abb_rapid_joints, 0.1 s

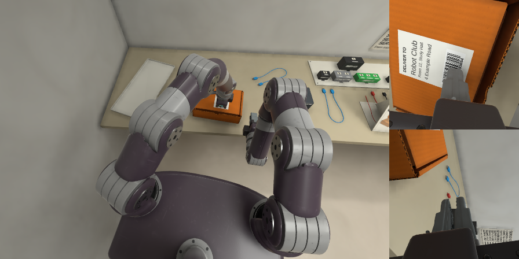R joints -8 60 25 118 5 -98 -88, 502 -151 136, 97 4 -25, 25 0 97, 9. L joints -23 56 16 70 -19 23 -49, 576 4 93, 30 1 -95, -95 -2 -30, 0. Torso joints 754. Base. Camera 8 13 832, 47 10 -88, 22 -98 0
T_ROB_R: MoveAbsJ [-7.6,60.2,24.5,118.1,5.3,-98.2,-87.6], vmax, fine, tool0;
T_ROB_R: g_MoveTo 8.6;
T_ROB_L: MoveAbsJ [-22.7,55.9,16.4,70.4,-19.3,22.6,-48.9], vmax, fine, tool0;
T_ROB_L: g_MoveTo 0.0;
Set_torso [754.3];
Set_base [0.0,0.0,0.0];

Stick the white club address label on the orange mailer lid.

T_ROB_R: MoveAbsJ [-7.6,60.1,24.6,118.2,5.4,-98.3,-87.6], vmax, fine, tool0;
T_ROB_R: g_MoveTo 9.3;
T_ROB_L: MoveAbsJ [-22.7,54.5,16.2,71.2,-18.8,23.2,-49.5], vmax, fine, tool0;
Set_base [0.1,0.0,0.0];
